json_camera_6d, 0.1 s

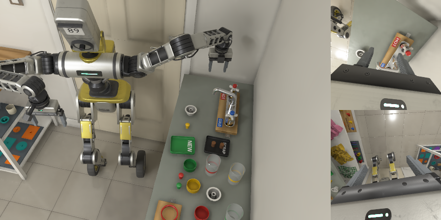R -474 53 1184, -2 66 75, -100 -4 1, 110. L 272 -214 1506, -2 66 75, 100 3 0, 66. Camera 1190, 2 -66 -75
{"right": {"position": [-0.474, 0.053, 1.184], "rotation": [-0.033, 0.750, -0.660, -0.999, -0.036, 0.009], "gripper": 0.110}, "left": {"position": [0.272, -0.214, 1.506], "rotation": [0.020, -0.747, 0.665, 1.000, 0.028, 0.002], "gripper": 0.066}}

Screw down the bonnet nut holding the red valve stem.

{"done": true}
